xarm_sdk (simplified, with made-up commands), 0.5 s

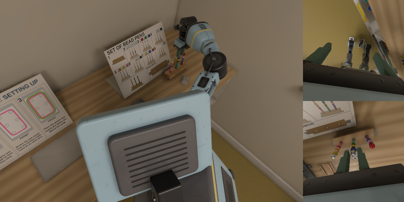R 24 -817 941, 1 0 -100, -70 -71 0, 20. L 340 135 1044, 0 0 -100, 0 -100 0, 110. Base. Camera 217 66 1741, -4 -55 -83, -100 -5 8
right.set_servo_cartesian([23.7, -816.9, 940.8, -179.8, -0.4, -44.4])
right.set_gripper_position(158)
left.set_servo_cartesian([339.5, 135.4, 1044.3, 179.9, 0.1, 0.0])
left.set_gripper_position(850)
base.move(0.0, 0.0, 0.0)

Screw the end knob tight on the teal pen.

right.set_servo_cartesian([23.4, -816.4, 940.9, -180.4, -0.4, 13.1])
